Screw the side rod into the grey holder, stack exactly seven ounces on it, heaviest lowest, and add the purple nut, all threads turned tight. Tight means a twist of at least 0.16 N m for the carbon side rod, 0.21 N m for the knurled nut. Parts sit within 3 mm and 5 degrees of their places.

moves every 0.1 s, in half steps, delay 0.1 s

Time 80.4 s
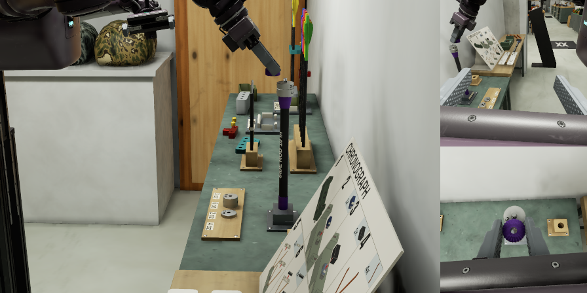C517 R528557584563578498497500400029e441509527 L453546679510507401401514491110e367546761

R508498498
R508500498
R507500500
R507500500
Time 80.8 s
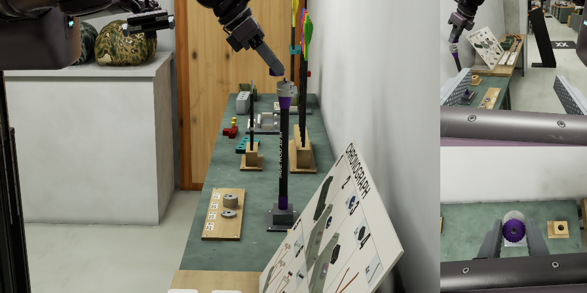C517 R531557584563578498497500400029e442509527 L453546679510507401401514491110e367546761

R508498498
R508498498
R508500498
R508500498
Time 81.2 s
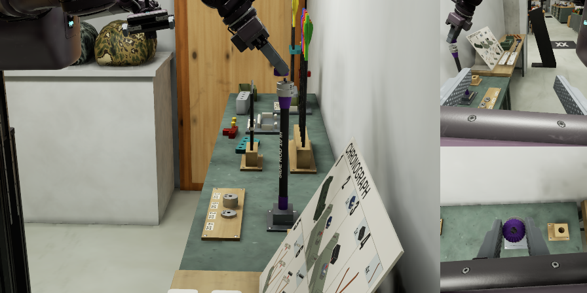C517 R533557584563578498498500400029e443509528 L453546679510507401401514491110e367546761

R507502500
R504504500
R500508500
R498508499
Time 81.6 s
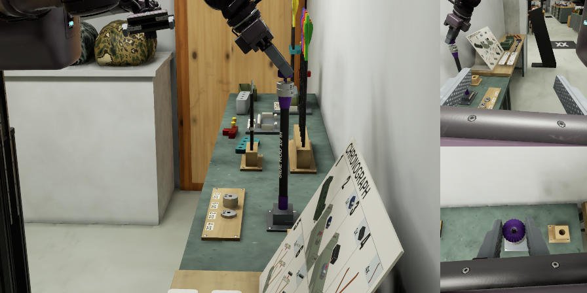C517 R535558584563578498497500400029e444510529 L453546679510507401401514491110e367546761

R498506499
hold
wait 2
R498502499500500500527
hold
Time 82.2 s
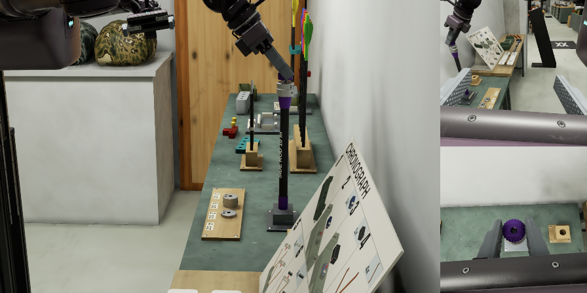C517 R535559584563578499497500400029e444510529 L453546679510507401401514491110e367546761

hold
hold
hold
hold
hold
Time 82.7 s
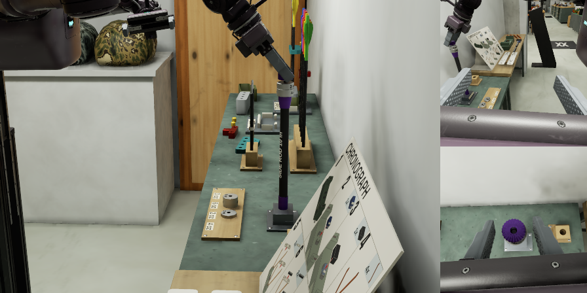C517 R535560584563578498497500400056e444510529 L453546679510507401401514491110e367546761

hold
R496496500500500504500
R496498500500500512500e515486514
R497500501501500522500e523472524
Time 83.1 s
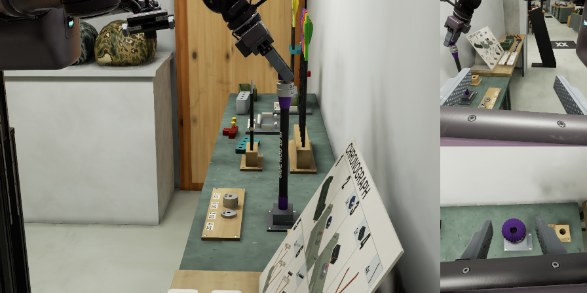C517 R535560584562579498497500400056e444510529 L453546679510507401401514491110e367546761

R497502501501500529500e531462536
R496500500500500533500e534460543
R494498498502500534500e536460548
R491498499502500534500e535460553
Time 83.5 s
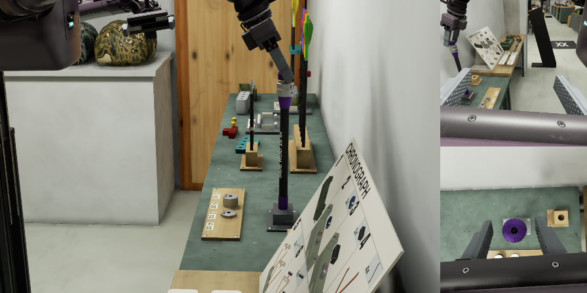C517 R535560584545590499498500400056e450503536 L453546679510507401401514491110e367546761

R491502499500500533500e535460560
R493502500500500533500e533456568
R493502500502500534500
R493500500501500532500
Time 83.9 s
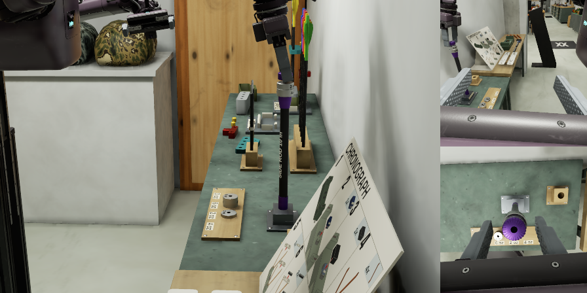C517 R533561584520598499498500400056e456494548 L453546679510507401401514491110e366546761

R494500498501500524500
R496498500500476514500e512466564
R496500500498432506500e496456547
R495498497499402502500
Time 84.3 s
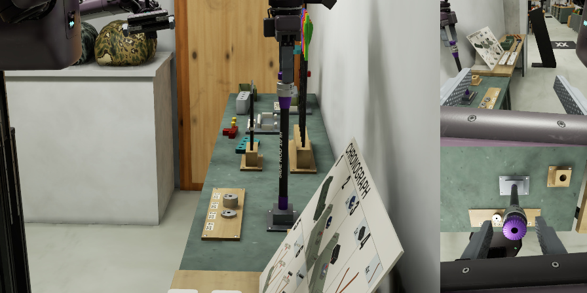C517 R533561584501600500505500400056e461486563 L453546679510507401401514491110e366546761

R493500496500392500500
R497500498501392498495
R499500497500392500500e500492512
R497500498500392500489e504500509
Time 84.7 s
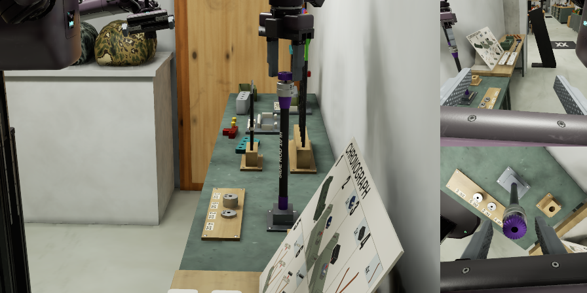C517 R533561584500600500574500433056e458479566 L453546679510507401401514491110e366546761

R496500500502392501500
R497500498500416500500e502498508
R497498498500460500500
hold
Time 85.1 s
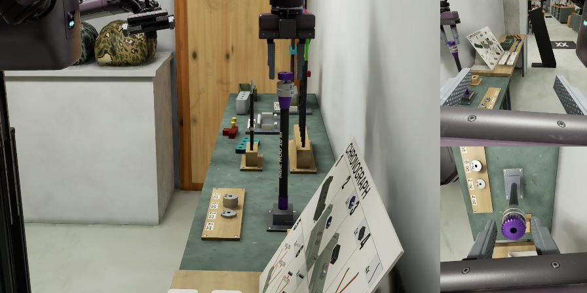C517 R533561584500600500600500502045e458478568 L453546679510507401401514491110e366546761

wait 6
R497500498
hold
R497500498
hold
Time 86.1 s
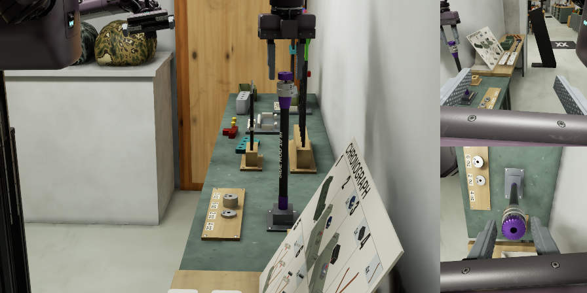C517 R533561584500600500600500505045e458478568 L453546679510507401401514491110e366546761

hold
R496498495500500500493
R497496493500500500460
R497498493501500498460
R498498496501498498460
R497498498500500500460
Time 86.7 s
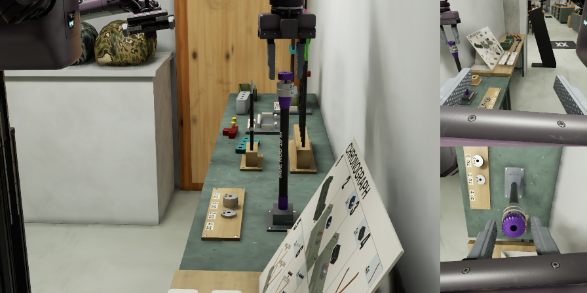C517 R533561583500600500600500505041e458478567 L453546679510507401401514491110e366546761

hold
R496498500500500500500
R496498500500506500500
R496498500500542500500
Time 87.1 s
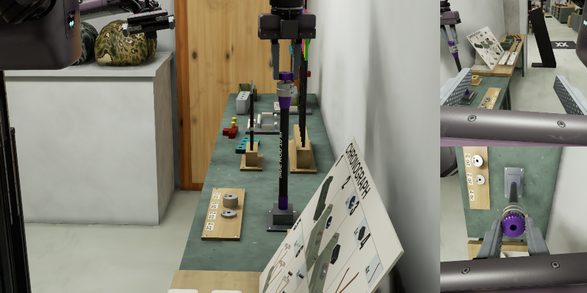C517 R533561583500600500600500505029e458478567 L453546679510507401401514491110e366546761

R496498500500582500500
R497498498500598500500
R498498499500602500500
R498498499500602500500
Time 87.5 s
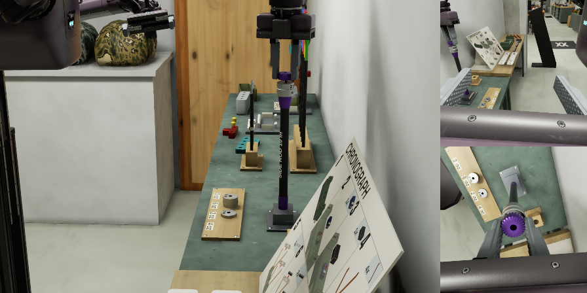C517 R532561583500600500590500456029e459481565 L453546679510507401401514491110e366546761

R498498499500602500500e507510504
R499498497500602500500e502500508
R499498497498602499500e502500508
R500498496498602499500e505502508
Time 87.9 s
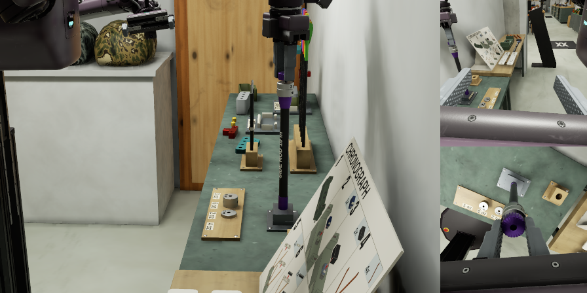C517 R532561584500600500533500406029e460483564 L453546679510507401401514491110e367546761

R500498496500602500500e505502508
R502498494498602499500e505502508
R502498494498602499500e504502509
R501498491498602499500e502500508
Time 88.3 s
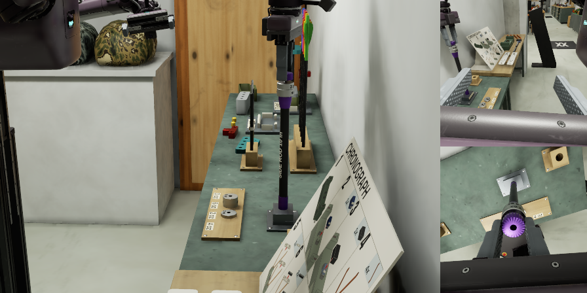C517 R532561584500600500458500409029e460483564 L453546679510507401401514491110e367546761

R501498491498602499500e503502507
R499498490498602499500e505500508
R499498490497602501500e504502509
R497498489497602501500e505502510
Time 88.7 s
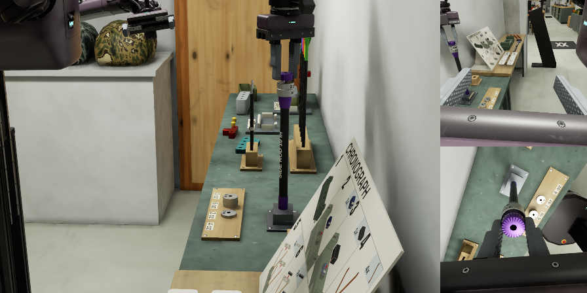C517 R533561585500600501407500464029e460483564 L453546679510507401401514491110e367546761

R497498489497604501500e503500511
R496498491497604501500e504502509
R495498490499602502500e505502510
R495498490499602502500e503500511
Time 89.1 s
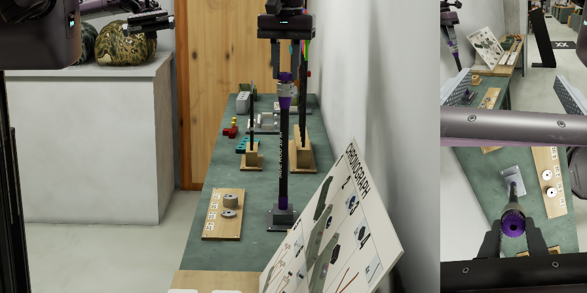C517 R533561585500600500408500540029e460483564 L453546679510507401401514491110e366546761

R492498490499602502500e505504510
R492498490499602502500e506504509
R491498492499602502500e505502510
R491498492499602502500e505502510
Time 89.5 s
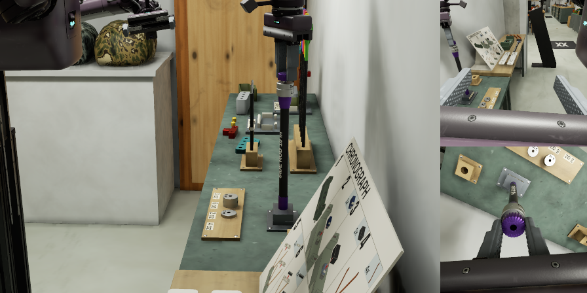C517 R533561584500600500462500593029e460483564 L453546679510507401401514491110e366546761

R490498494499602502500e505504510
R492498495499604502500e507510507
R492498495499596502500e510518504
R490498496501560503500e509512508
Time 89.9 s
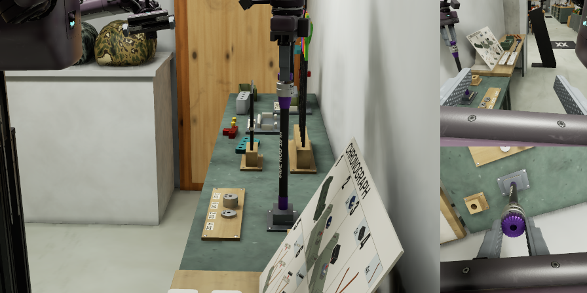C517 R533561584500600500538500592029e460483564 L453546679510507401401514491110e366546761

hold
R492498497
hold
R496498500500500500500
hold
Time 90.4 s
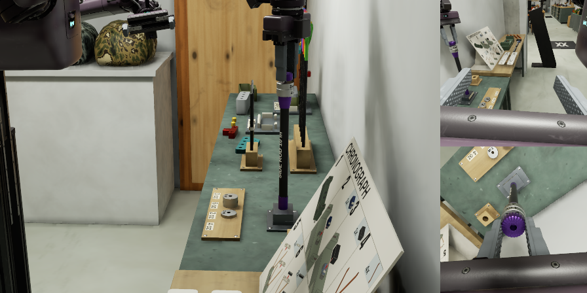C517 R533561584500600500561500579029e460485564 L453546679510507401401514491110e366546761

hold
hold
R496498500500500500500
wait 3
R496498500500500500510
R496498500500500500509
hold
hold
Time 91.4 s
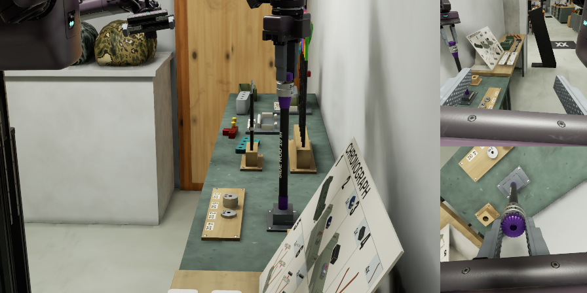C517 R533561584500600500562500579029e461485564 L453546679510507401401514491110e366546761

hold
hold
hold
R498500496500470500500
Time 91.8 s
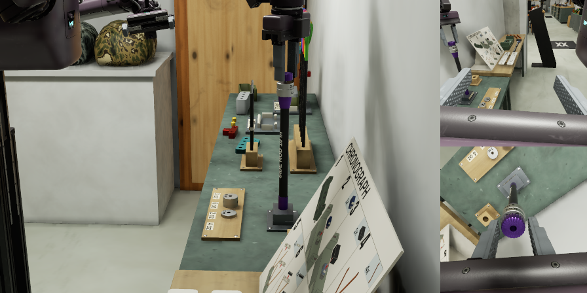C517 R533561584500600500562500579038e461485564 L453546679510507401401514491110e366546761

R495500497500424500500
R492498497500398500500
R495498497500392500500e495480516
R497498498500392500500
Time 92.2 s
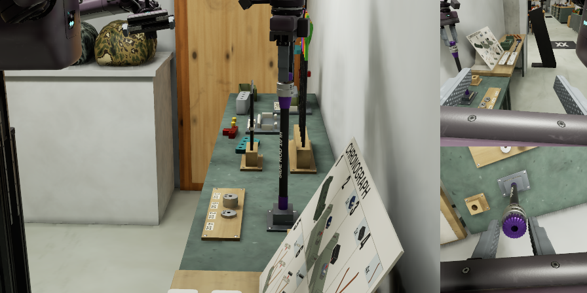C517 R533561584500600500519500598038e460483565 L453546679510507401401514491110e366546761

R496500500500392500500
R497500498500392500500e500494512
R497498498500392500500e502500508
R497498498500392500500e503502507
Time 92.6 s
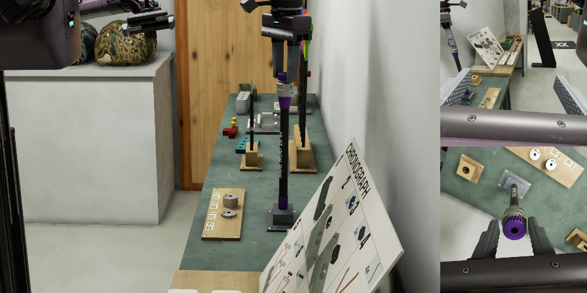C517 R533561584500600500441500581038e458479567 L453546679510507401401514491110e366546761

R497500498500390500500e504502505
R497500498500390500500e505504503
R497498498500392500500
R497498498500392500500e502502504
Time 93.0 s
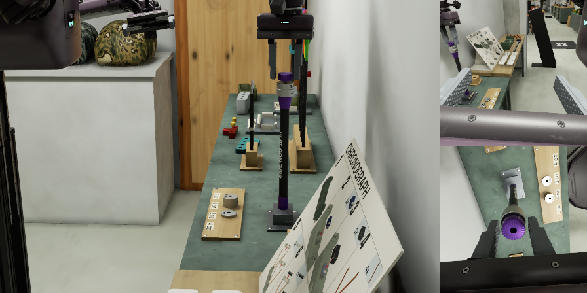C517 R532561584500600499401500510038e458479567 L453546679510507401401514491110e366546761

R497498498500392500500e504508500
R497500498502392501500e504510500
R497500498502392501500e503506502
R497498498500392500500
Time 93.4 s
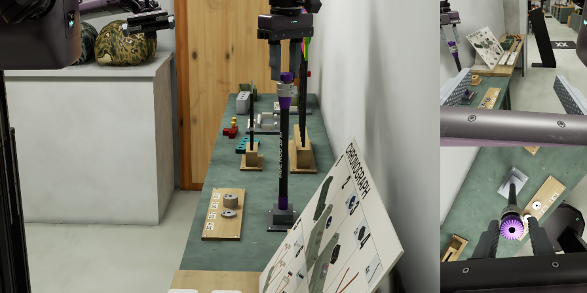C517 R532561584500600500425500434038e458479567 L453546679510507401401514491110e366546761

R498498499501390498500e501500506
R496498500501390498500e504506500
R497500498500392500500e504508500
R497500498500392500500e507506504
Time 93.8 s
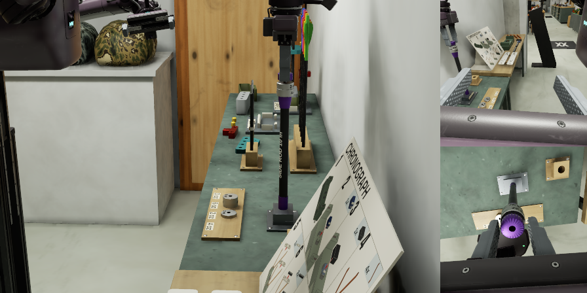C517 R532561584500600500498500400038e458478566 L453546679510507401401514491110e366546761

R497500498502392501500
R497498498500392500500e503500507
R497498498500390500500e504506505
R497498498500390500500e505508503
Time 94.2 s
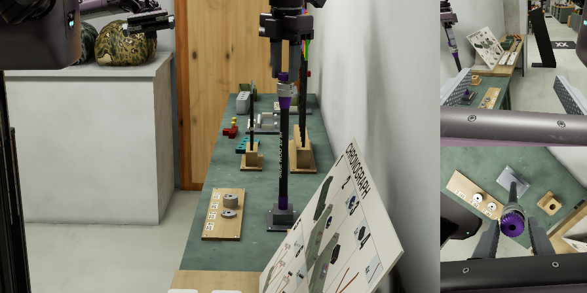C517 R532561584500600500572500430038e458478566 L453546679510507401401514491110e366546761

R497500498500392500500
R497500498502392501500e503500507
R496498500502392501500
R497498498500420500500
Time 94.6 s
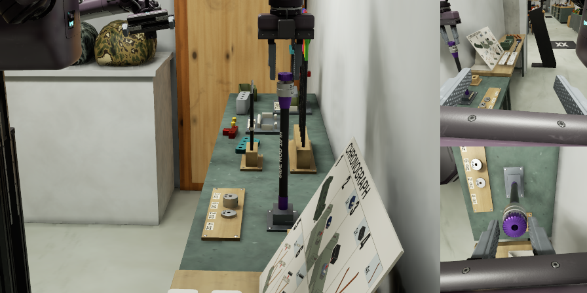C517 R532561584500600500600500506038e458478567 L453546679510507401401514491110e366546761

R497498498500464500500
hold
R498500499501500498462
hold
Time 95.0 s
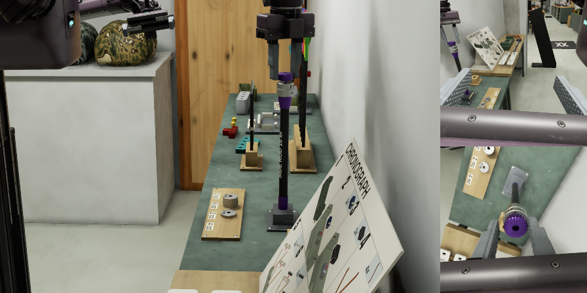C517 R532561584499600500591500541038e457476568 L453546679510507401401514491110e366546761

hold
hold
hold
hold
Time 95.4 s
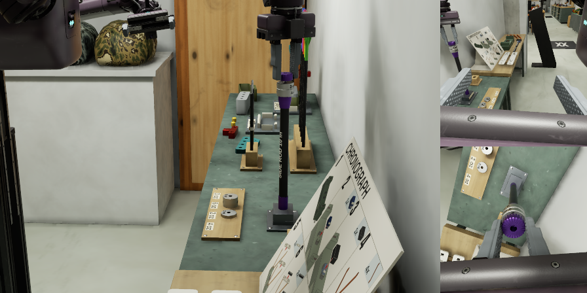C517 R533561584500600501591499541029e457476567 L453546679510507401401514491110e366546761

hold
R493498496499530502500
R493498496499574502500
R495498497500602500500
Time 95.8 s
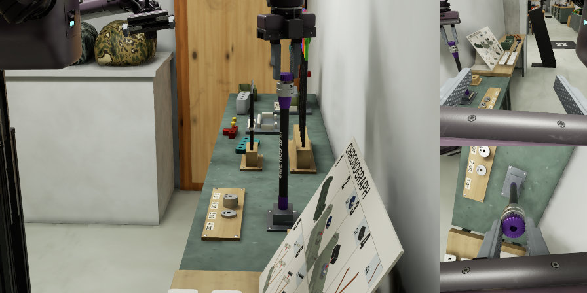C517 R533561584500600500597500526029e457477567 L453546679510507401401514491110e366546761

R495498497500610500500
R495498497500610500500
R495498497500610500500
R495498497500610500500e508514503
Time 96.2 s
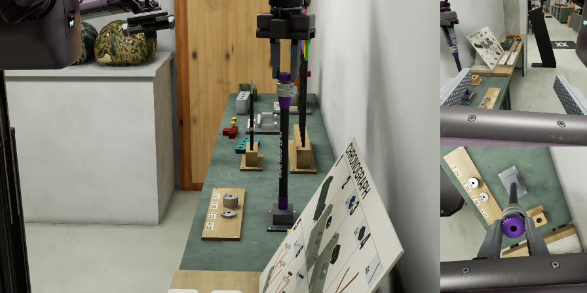C517 R533561584501600500585500447029e459481564 L453546679510507401401514491110e366546761

R495498497500610500500e504502509
R495498497500608500500
R495498497500608500500e506506506
R496498495500610500500e503498511
